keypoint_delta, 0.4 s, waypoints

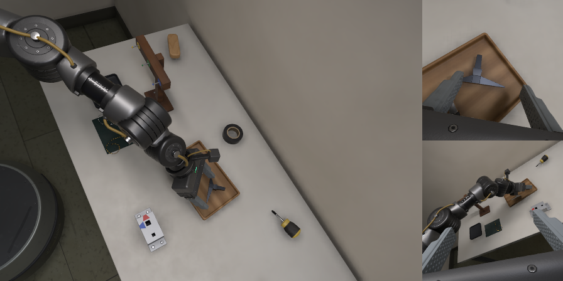R -284 354 50, 67 49 55, 42 36 -83, 110. L 118 757 214, 58 79 -22, -22 -11 -97, 81. Camera 799, 15 89 43, 99 -17 0

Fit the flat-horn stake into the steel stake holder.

R500500500 L501508498513506520512484521
